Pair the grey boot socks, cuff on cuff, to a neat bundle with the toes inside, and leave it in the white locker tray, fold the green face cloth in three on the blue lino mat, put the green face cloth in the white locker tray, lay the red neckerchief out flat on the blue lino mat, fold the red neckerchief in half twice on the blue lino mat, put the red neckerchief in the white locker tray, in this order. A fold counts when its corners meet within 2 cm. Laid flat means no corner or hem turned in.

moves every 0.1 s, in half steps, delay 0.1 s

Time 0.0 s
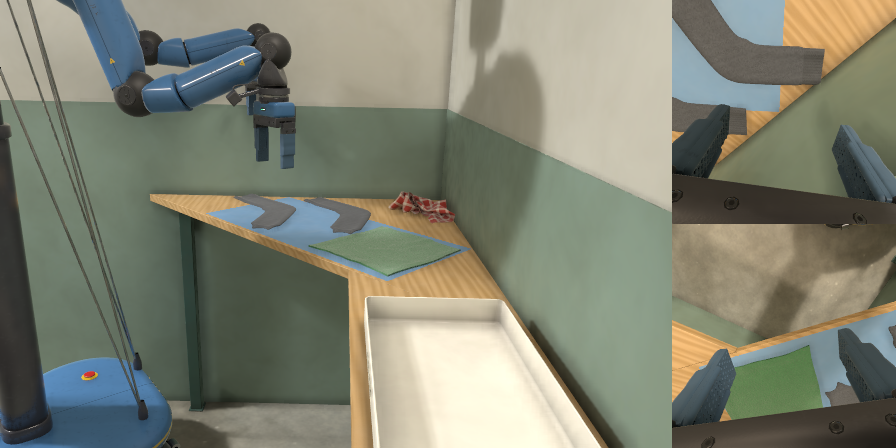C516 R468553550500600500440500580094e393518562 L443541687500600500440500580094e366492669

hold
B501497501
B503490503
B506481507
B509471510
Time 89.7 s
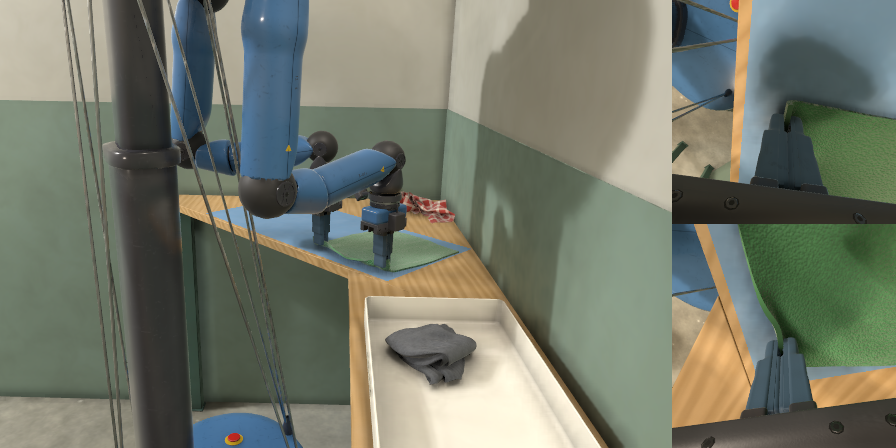C516 R528605536500600500573500569003e473551478 L493606573500600500573500568003e414551582

R520456518495508505500 L523450520495506505500
R530452524 L533450528495504503500
R537460529502502500500 L538460533495502497500
R542470534 L543468536495500495500
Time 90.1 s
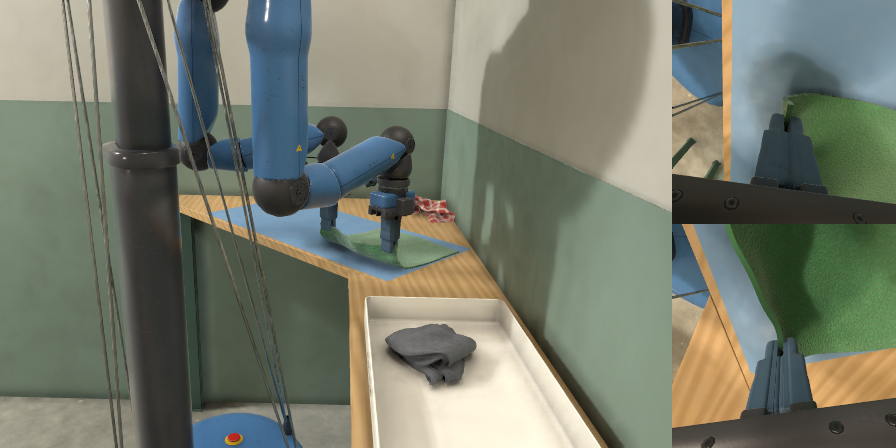C516 R533597540498600499575502566003e478552484 L499597578499600496575503566003e420551581

R542480534 L543478538
R543492536 L546492541498500498500
R543504538498498502500 L548506541496500501500
R545516535493498508500 L548518541497500507500
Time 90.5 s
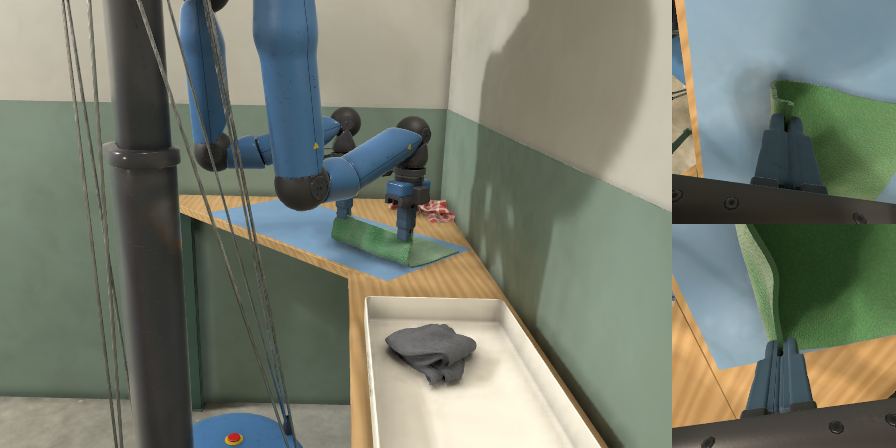C516 R542594548498600499575502566003e486551492 L509593586501600493575504566003e430552581

R540522532490500510500 L543524538496500511500
R525516519493500508500 L527516523
L508504507500500502500
L498498498
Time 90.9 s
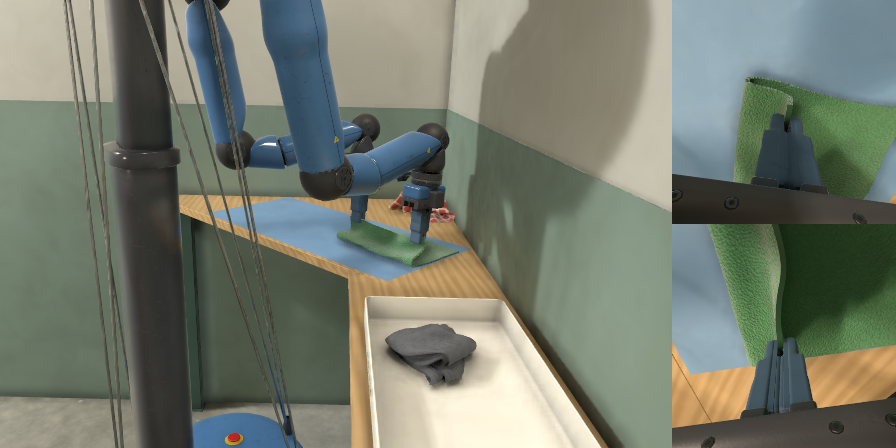C516 R549598554492599494575510566003e496549502 L517597593495599490575510566003e441551583

R495496497
hold
hold
R502502502 L502502502
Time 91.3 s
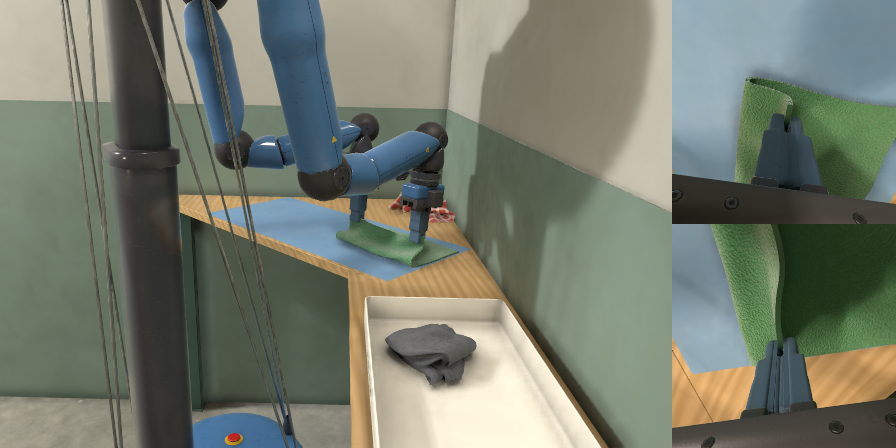C516 R549597553493600494575509566003e496549502 L516597592495599491575510566003e441551583

R502502502 L502502502
hold
hold
hold
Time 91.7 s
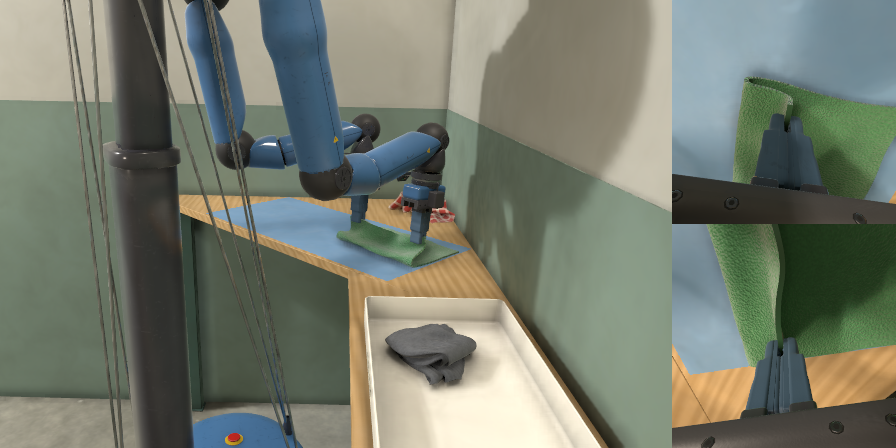C516 R549598554492600494575510566003e497549502 L517597593495599491575510566003e442551583

hold
hold
hold
hold
hold
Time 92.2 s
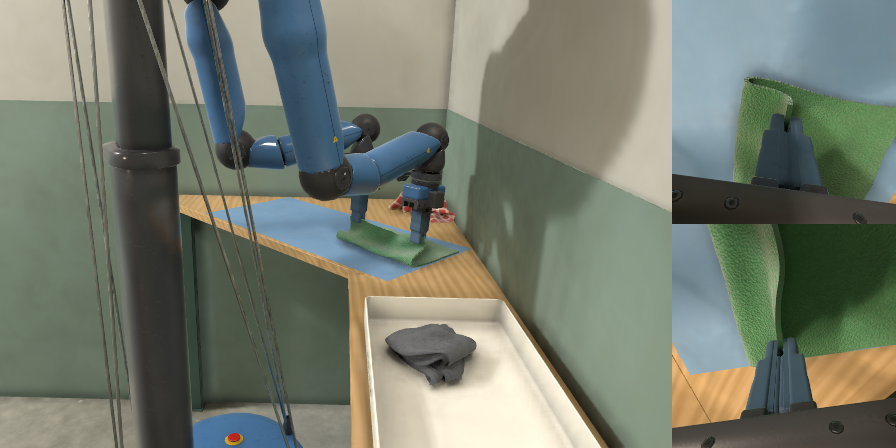C516 R549598554492600494575510566003e497549502 L516597593495599491575510566003e442551583

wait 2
R503514503497500505500 L505516503497500505500
R508530507492500508500 L510532508496500511500
R512534508492500508500 L512536510495500513500
R512530510493500508537 L510534510496502511536
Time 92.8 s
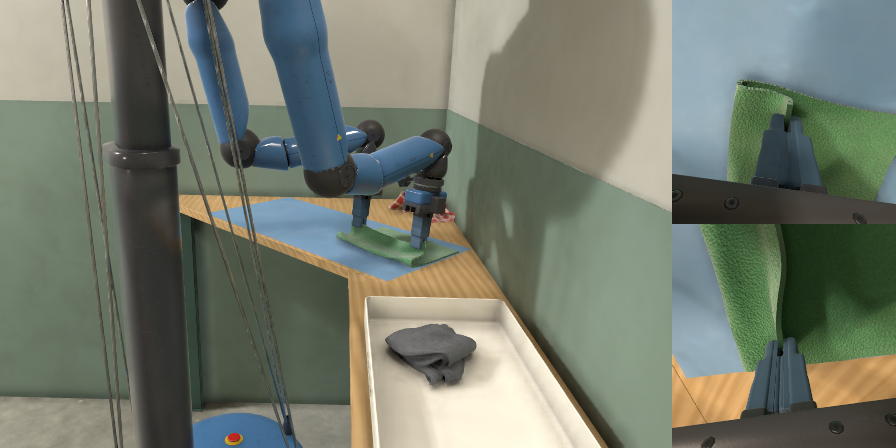C516 R550602555489599490574515565003e499548504 L518602594489599489574515566003e445550584

R505518505 L505520505497502507500
R500504500498500502500
hold
hold
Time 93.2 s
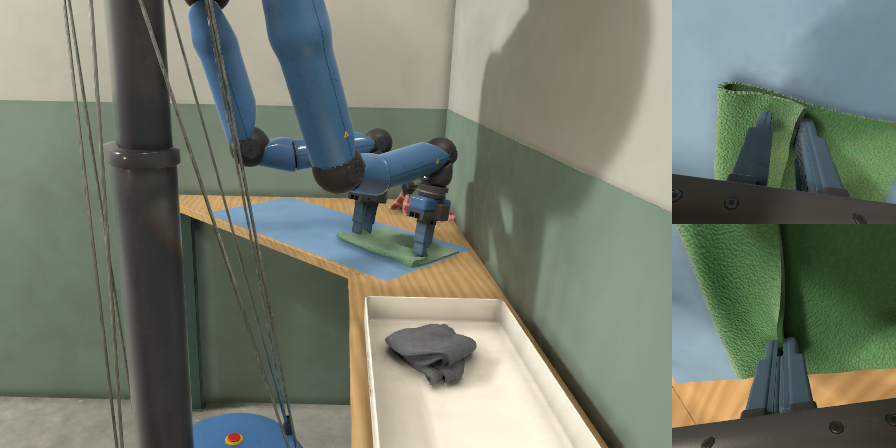C516 R551605556485598488574519565010e502546507 L519605595485598487574520565031e449549585

hold
hold
hold
R500498502502500498500 L500498502502500498500
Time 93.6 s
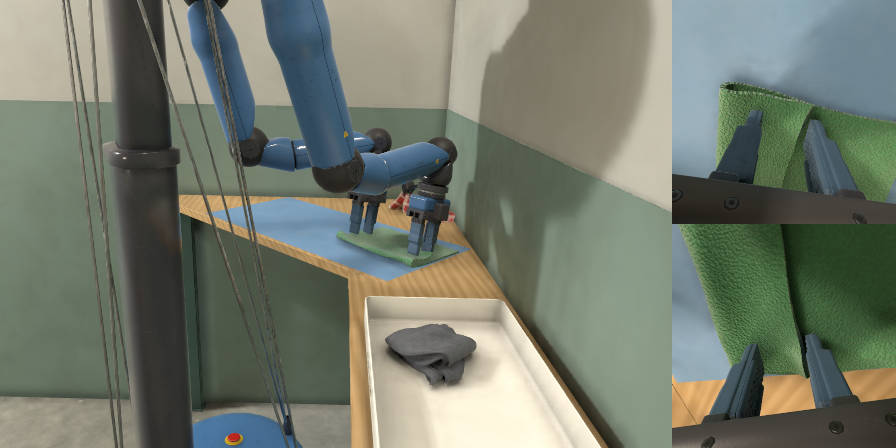C516 R551605555485598488574519565040e502546507 L519605595485598488574519565039e449549585

R505492505510500488500 L505492505510500488500
R510486510520500477500 L510486510520500477500
R513486512521500475500 L513486512521500475500
R515494513518500478500 L515492513520500477500
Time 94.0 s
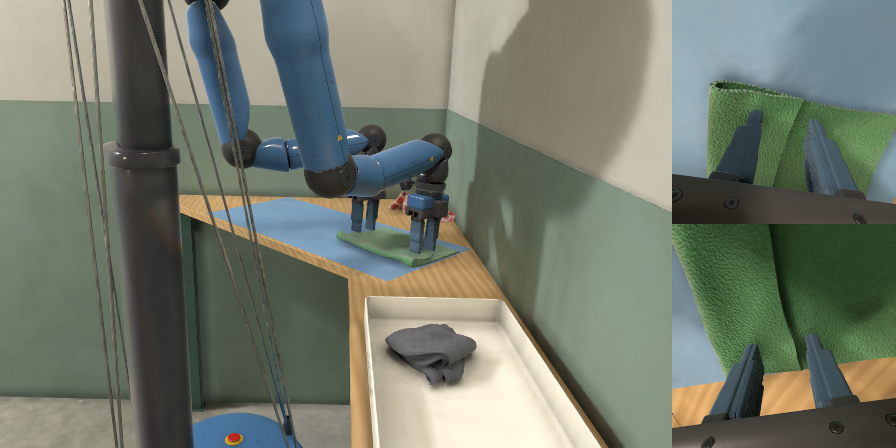C516 R553603557496600497575504566040e499548504 L521603596496600497575505566039e445550584

R520512518513500485500 L523512520513500485500
R523528522508500492500 L525528521507500492500
R518522515 L518522515
R507500505 L505502505
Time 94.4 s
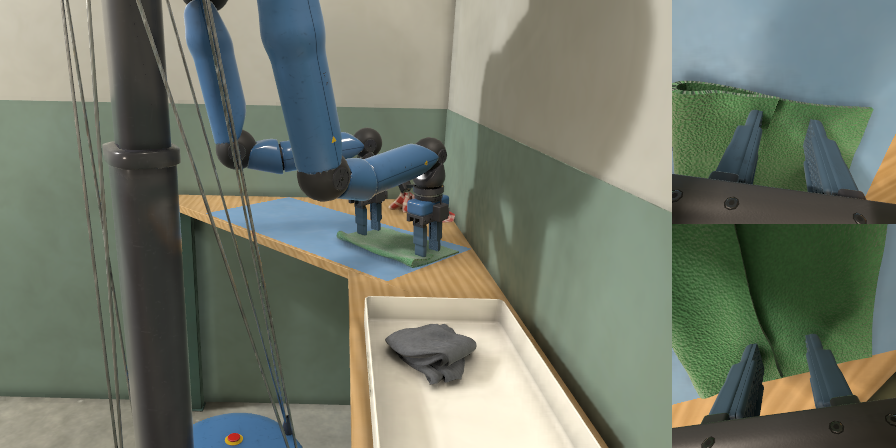C516 R557606560506600505575492566040e496549501 L524606599506600505575492566039e442550583

R498464498498500502500 L496464499498500500500
R493430495495500505500 L492430493496500501500
R492414493493500506500 L492416493494500501500
R492420493493500506500 L492420493494500501500
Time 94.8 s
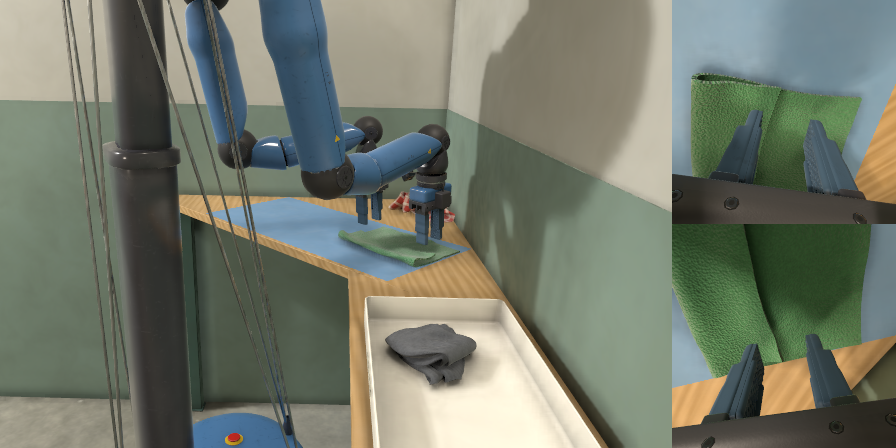C516 R557596561504600504575495566040e497548503 L524596599506600503575493566039e443550583

R495450497497500505500 L495450497497500503500
hold
hold
hold
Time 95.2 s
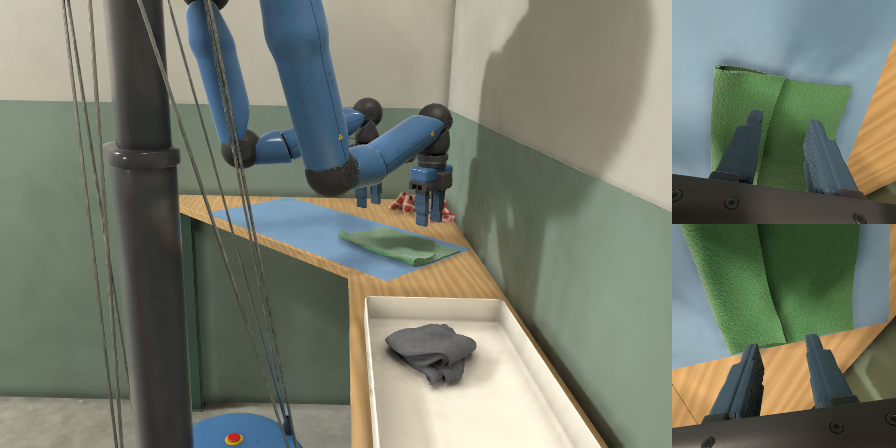C516 R556588560502600502575498566040e499548505 L524588599505600501575496566039e445550584

hold
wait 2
R498498498 L500498498
hold
hold
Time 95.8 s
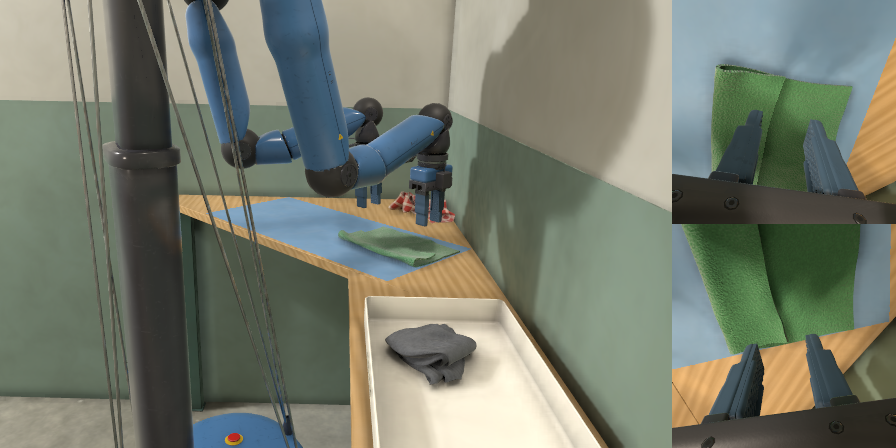C516 R556588560501600502575498566040e499548505 L524588599505600501575496566039e445550584

R500500500
hold
R512506510493500495500 L510508510
R535520527483500487500 L533522528498500500500
R552530540478500482500 L548532541497500503500
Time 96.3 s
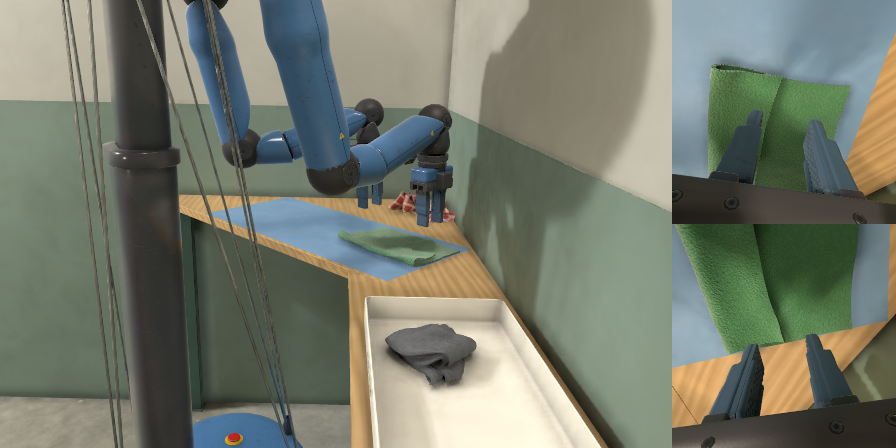C516 R558589561504600498575499566040e500547506 L525589600505600501575496566039e446550584

R557532543475500481500 L553536546497500503500
R554532541477500480497 L551536544496500501497
R549534538477500480500 L545536539498500500497
R537538527484500485500 L533540528498500500500
